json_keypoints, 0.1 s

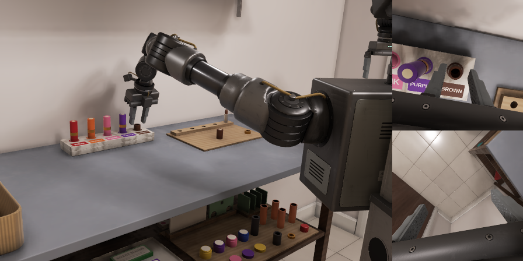R 572 -311 263, 0 0 -100, 0 100 0, 110. L 657 569 68, 26 14 -96, 47 -88 0, 38. Base. Camera -761 623 460, 94 -18 -29, -17 -98 5
{"right": {"points": [572.2, -310.8, 382.9, 572.1, -375.8, 263.0, 572.1, -245.8, 262.9]}, "left": {"points": [625.6, 552.0, 182.5, 670.4, 543.2, 67.8, 643.4, 594.4, 68.0]}, "base": [0.0, 0.0, 0.000]}

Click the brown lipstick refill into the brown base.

{"right": {"points": [571.7, -311.6, 382.9, 571.6, -376.5, 262.9, 571.7, -246.5, 262.9]}, "left": {"points": [633.5, 524.3, 215.8, 678.6, 518.3, 101.8, 655.0, 564.5, 101.8]}}
